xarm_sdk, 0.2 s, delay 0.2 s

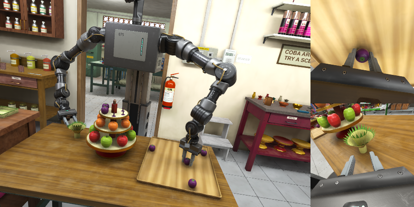R 303 -280 54, 48 79 -37, 85 -52 0, 45. L 338 472 22, 0 0 -100, -44 -90 0, 36. Base. Camera 1208 440 578, -94 -20 -29, -25 96 13
right.set_servo_cartesian([303.1, -280.1, 54.5, -179.8, -68.1, 58.4])
right.set_gripper_position(345)
left.set_servo_cartesian([337.7, 472.1, 22.0, -180.0, -0.2, -26.2])
left.set_gripper_position(276)
base.move(0.0, 0.0, 0.0)

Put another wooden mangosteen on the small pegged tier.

right.set_servo_cartesian([303.1, -280.1, 54.3, -179.8, -68.1, 58.4])
left.set_servo_cartesian([338.3, 448.2, 71.5, -180.0, -0.2, -26.2])
left.set_gripper_position(1)
base.move(-0.2, 0.0, 0.0)
